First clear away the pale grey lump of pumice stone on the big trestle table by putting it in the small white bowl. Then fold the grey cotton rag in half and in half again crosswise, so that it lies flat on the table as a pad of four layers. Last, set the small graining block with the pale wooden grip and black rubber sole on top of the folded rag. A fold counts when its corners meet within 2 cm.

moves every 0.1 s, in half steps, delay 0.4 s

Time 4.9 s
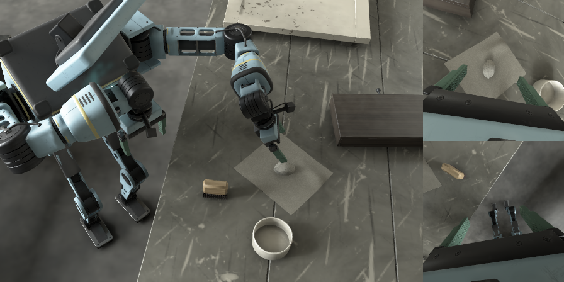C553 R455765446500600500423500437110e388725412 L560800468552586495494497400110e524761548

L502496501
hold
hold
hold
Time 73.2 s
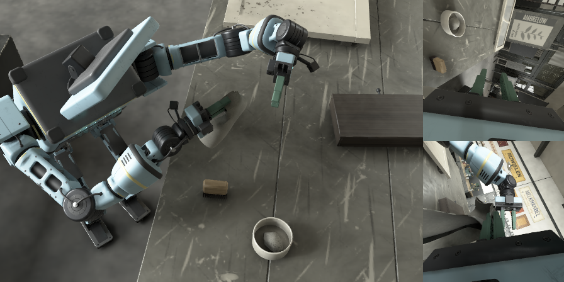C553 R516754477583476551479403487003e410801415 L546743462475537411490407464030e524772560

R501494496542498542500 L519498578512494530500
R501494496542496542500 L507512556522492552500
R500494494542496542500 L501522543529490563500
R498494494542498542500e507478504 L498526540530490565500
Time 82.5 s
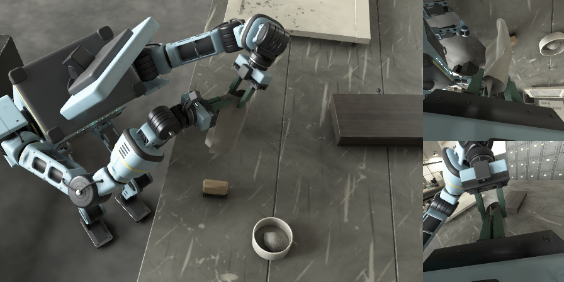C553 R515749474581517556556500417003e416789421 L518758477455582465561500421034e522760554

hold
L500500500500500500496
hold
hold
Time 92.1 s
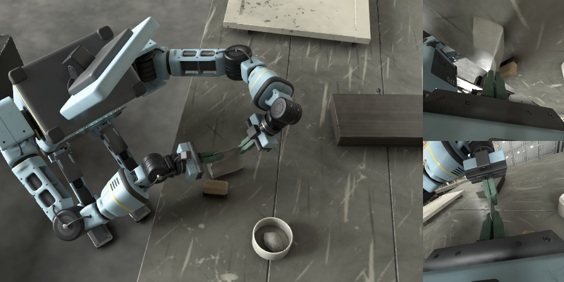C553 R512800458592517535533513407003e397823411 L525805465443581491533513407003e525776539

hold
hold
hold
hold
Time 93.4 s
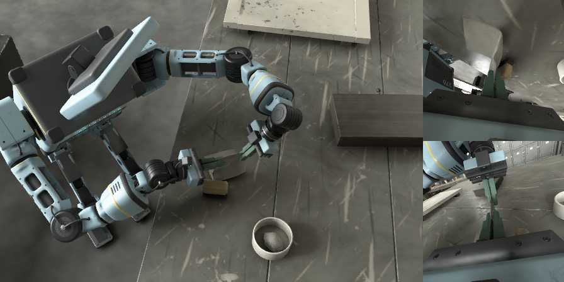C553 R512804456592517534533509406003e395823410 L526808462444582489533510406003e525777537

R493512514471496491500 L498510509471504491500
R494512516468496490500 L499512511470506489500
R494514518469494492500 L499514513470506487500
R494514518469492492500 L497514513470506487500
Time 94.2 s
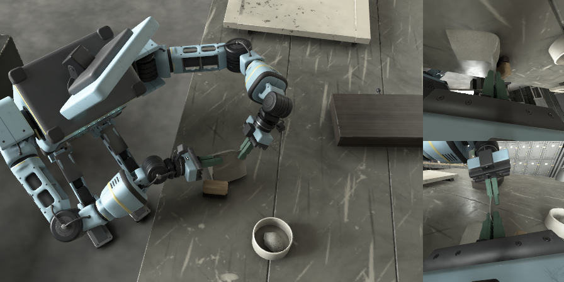C553 R511808460593518531535477409003e395822409 L525812465451580466526477406003e526783556

R491518521469486500500 L498516515478508489500
R492520523469484502500 L498516517480508489500
R492520523470484504500 L498518517482510486500
R492522523470484504500e512444493 L498518515484510486500
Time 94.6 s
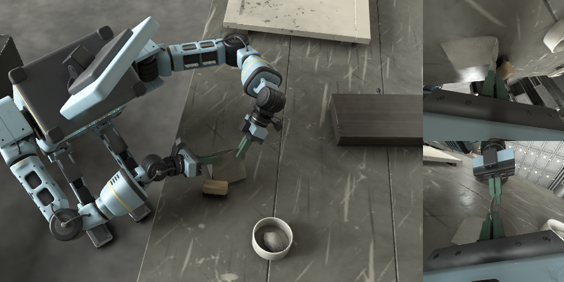C553 R510811464592522533539452421003e396818407 L524815468456575452517454413003e524786567

R490524523471484506500 L498520517484508486500
R489524522469486508500 L498520517483508484500
R489526522469486508500 L498520517483510484500
R489528522469486508500 L500520516485510483500
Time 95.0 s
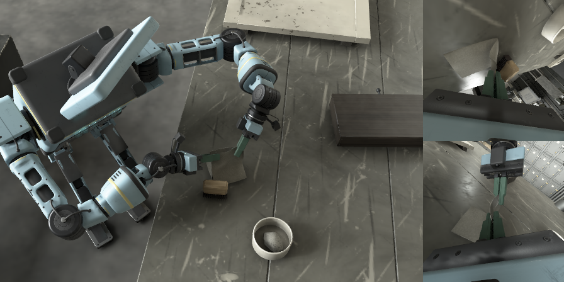C553 R509815468589528535545438436003e398809405 L523818471458572445508442419003e522788575

R489530522470488510500 L502522516487508483500
R489528520470490510500 L502522516487508483500
R489526520472490510500 L502520514487508483500
R490526517473492509500 L502518514487506483500
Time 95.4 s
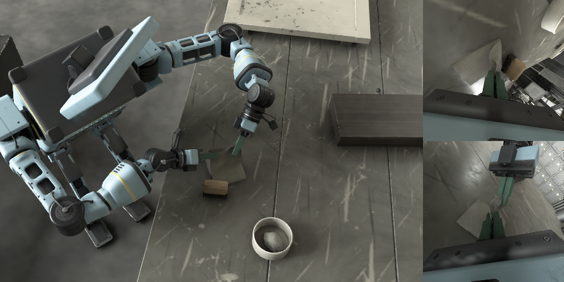C553 R507820473584540536553426458003e401799405 L521823475462569439493432427003e519789582

R490524515476492511500 L504516514490506484500
R490522515478492510500 L506516513490506486500
R490520511480494510500 L506512509493504488500
R490518509484496509500 L506510509493502489500
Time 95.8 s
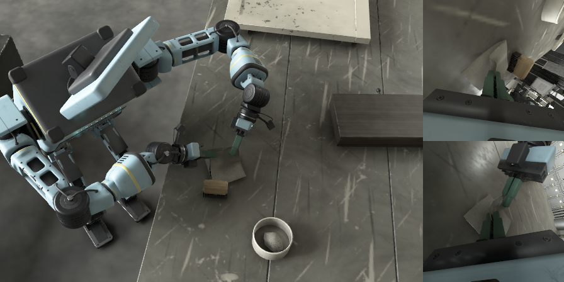C553 R506824476580550532558422476003e405791408 L520828478464568436481427434003e516789588

R489514507489498507500 L508506506496502493500
R491510506493498506500 L509504504497502495500
L509502504499500496500
hold
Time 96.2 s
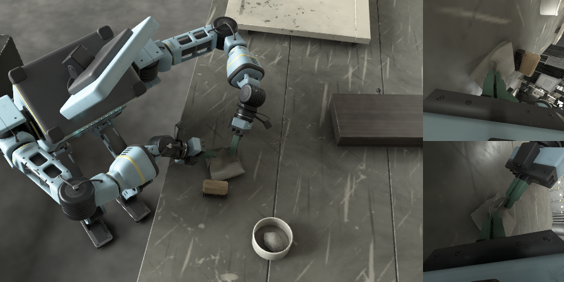C553 R506829480576559525562422494004e409786412 L519832481468566432469425442003e514789592

hold
hold
R493504504 L507500504
R492504508 L506500507
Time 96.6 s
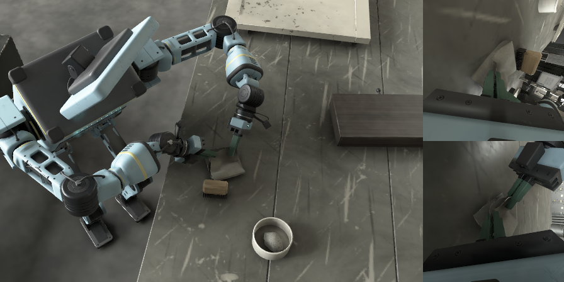C553 R505830480576562522564423499004e410785414 L519833481469565431466424444003e513789593

R490504511 L505500509
R492504510 L505500509
L504500507
R495504503501498502513 L505500503501500498514
R497502503 L506498498
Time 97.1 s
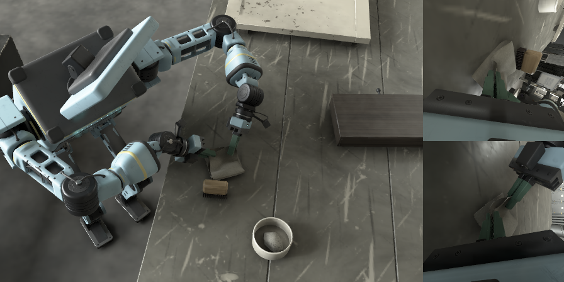C553 R505830481575562522564423499004e411785414 L518833482469565431466424444003e513789594

R502494499 L499496496
hold
R500496500 L500496500
R491490496e495482495 L505490509
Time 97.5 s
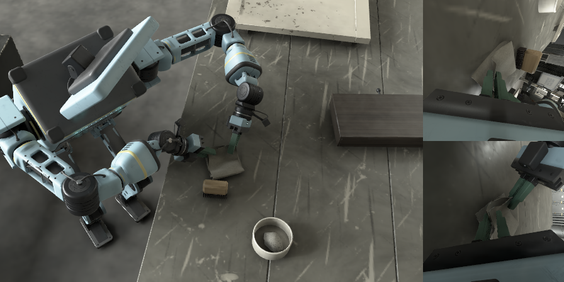C553 R504831482575562523564423499017e411785415 L518833483470565431465425444013e512788595

R480482493e489476489 L509480518
R471476491e483480482 L511474526
R471476491e483486482 L511474526
R472476489 L513474525
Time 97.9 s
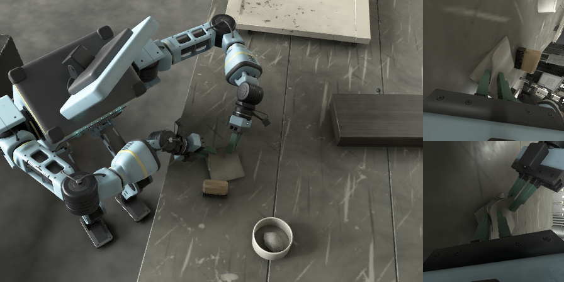C553 R504830482575562523564423499017e411784415 L518832483470566431465425444017e512789594

R468476490501502502500 L512476522504498501500
R456470481505506503500 L511480518516492498500
R440464470511512503500 L509488512528488495500
R425458460516516504500 L510488506533486493500
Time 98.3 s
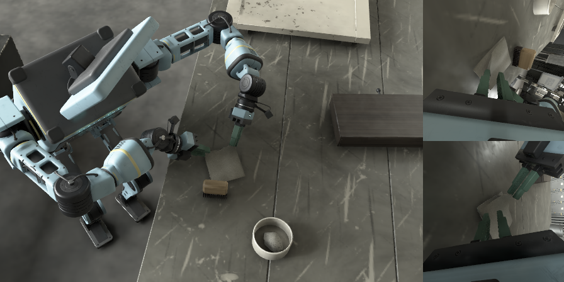C553 R499825480575562523564423499017e408780411 L521826488470566431465425444017e510787598

R416452456516518506500 L514488505533484493500
R411450453518518506500e419474451 L514488507533484493500
R409450454518520506500 L513488509533484493500
R408450452518520506500 L512486507533484493500
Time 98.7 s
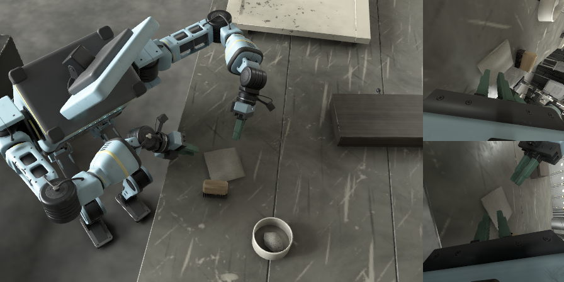C553 R488818476575562522565425491017e400777405 L523823492476576439467435432017e510787598

R410450452518518506500 L512486507534486495500
R413452453519518507500 L510486508534486495500e526490452
R416454456516518506500 L510486508533484493500e524488450
R433462466514514505500 L510484508533484493500e522488451
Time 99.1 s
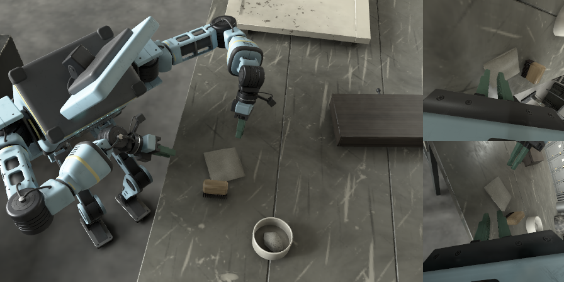C553 R471809467576563519566429475017e384772394 L526820493485588455473452416017e515787591

R452474476509510504500 L511484510533486493500
R478484487505506503500 L510484508529488494500
R493496496 L508488508526488495500
L505492505515492496500
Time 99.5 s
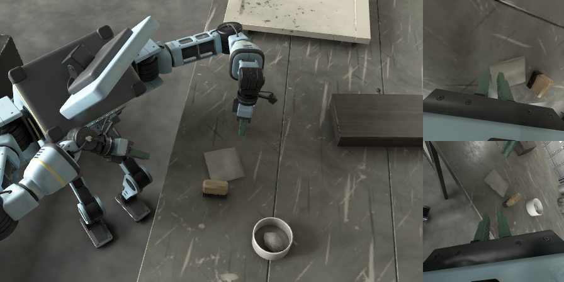C553 R450797456576563517563436456017e362769388 L529817495495598479483478404017e520785581

hold
hold
hold
L484510494501494496493
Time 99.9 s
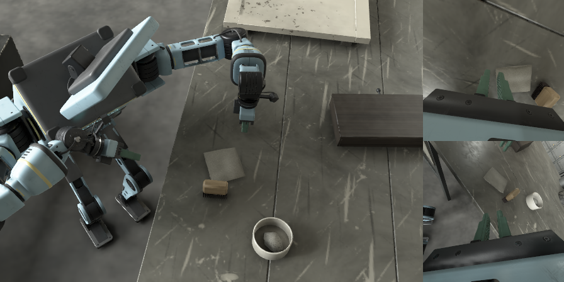C553 R446795453575564516562439451017e354768387 L531813496500600499492499400017e523783571

L466520488503488487500
L448530483503482481496
L439534479502478477500
L435536480504476476497
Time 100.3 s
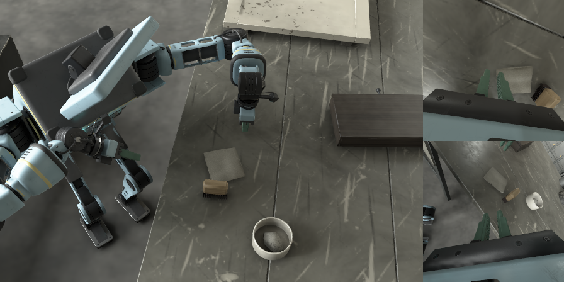C553 R446795453575564516562439451017e354768387 L531813496501600500493500400015e524783570

L434536478504476476500e510498444
L434534478503474474500e510486435
L435532480502476477500e506474428
Re496494501 L444526484501480481500e498472432
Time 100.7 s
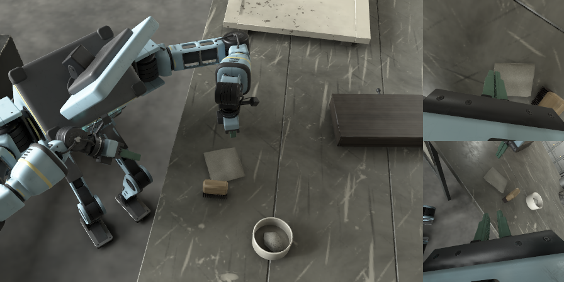C553 R446795454575564516562439452017e354768387 L519820493516599502507501400000e525784566

L460520488502484485500e499476440
L480510493e497482466
L493506498501496498500
hold
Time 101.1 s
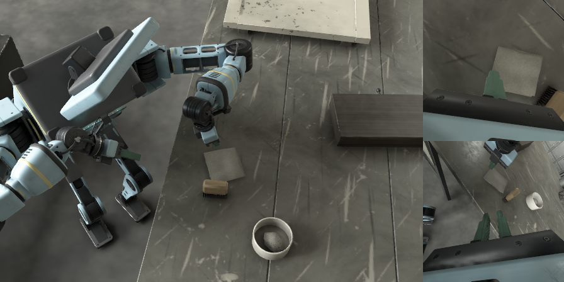C553 R446795453575564516562439452017e354768387 L505827489532594509524501403000e526781553

hold
L500482494e496480501
L502462485499502502540e493458498
L503454472498508507540e490452494
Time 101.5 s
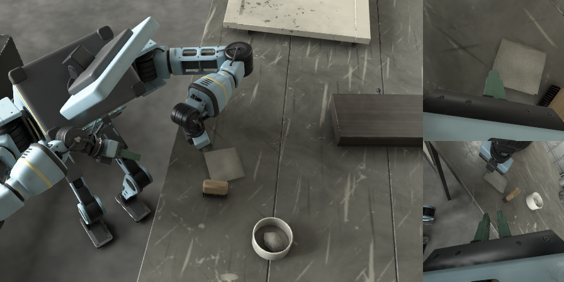C553 R446795453575564516562439451017e354767387 L501829487536592511530500405000e526778544

L505460464498514515540e491462496
L505466455497520519540e495478495
L504472451496522524530e498494492
L501474450497524526500e499498490
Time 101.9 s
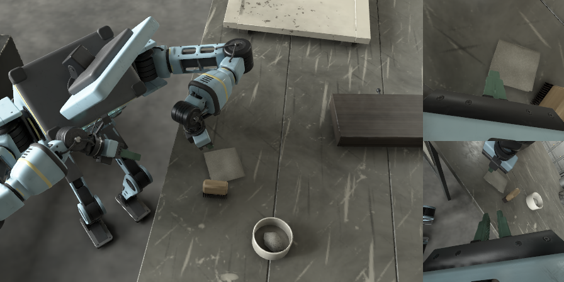C553 R446795453575564516562439451017e354767387 L502824485535593511529500404006e525773544

L501476450496524524500
L501478450496524524500
L503482449496524524500
L505486443497520519500
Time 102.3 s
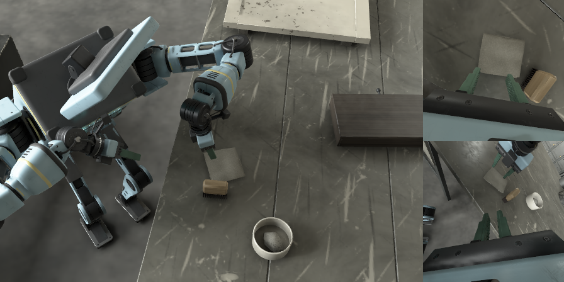C553 R446795454575564516562439452017e354767387 L503817475522597505515502401058e524768543

L508490436498514515500
L510494423
L514500413
L513504426e479492437
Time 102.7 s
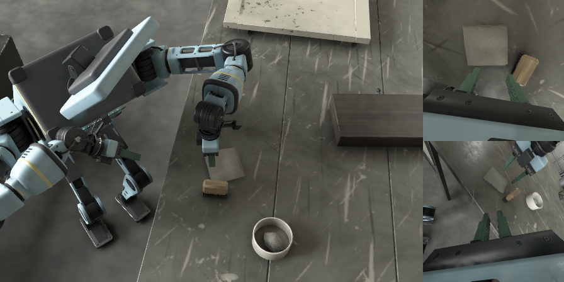C553 R446795454575564516562439452017e354767387 L503813464505600500497501400058e524769538

L509506448
L505502474
hold
hold
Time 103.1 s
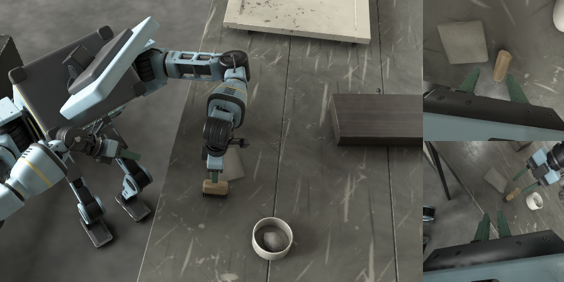C553 R446795454575564516562439452017e354767387 L505812450500600500493500400058e521769524

hold
L500518506
L499538511500502500500
L499552511
L499556504
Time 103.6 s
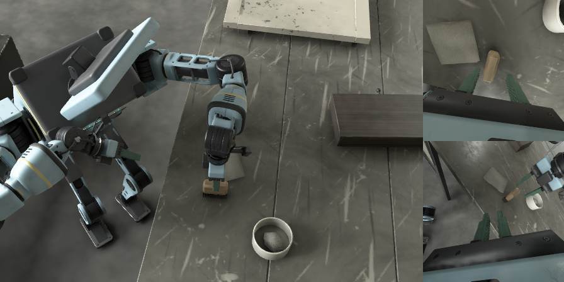C553 R446795453575564516562439452017e354767387 L506812443500600500493500400058e519768518

L500550500
L500538500
L502520499
L500508500
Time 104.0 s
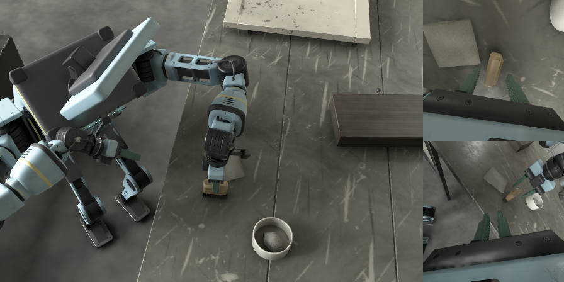C553 R446795454575564516562439452017e354767387 L506818444500600500492500400058e520772520

hold
L500500500500500500460
hold
hold
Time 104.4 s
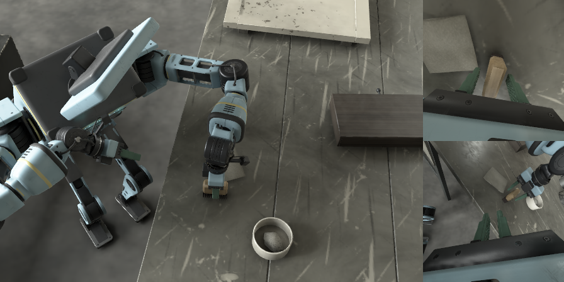C553 R446795454575564516562439452017e354767387 L506827445500600500492500400058e521776520

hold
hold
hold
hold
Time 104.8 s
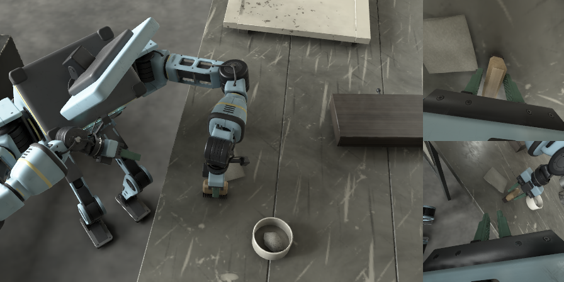C553 R446795454575564516562439452017e354767387 L506827444500600500492500400038e521776520

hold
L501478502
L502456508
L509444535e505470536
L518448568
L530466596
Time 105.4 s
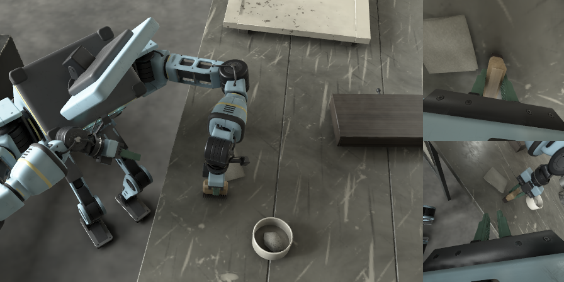C553 R446795453575564516562439452017e354767387 L506827445500600500492500400030e521776520

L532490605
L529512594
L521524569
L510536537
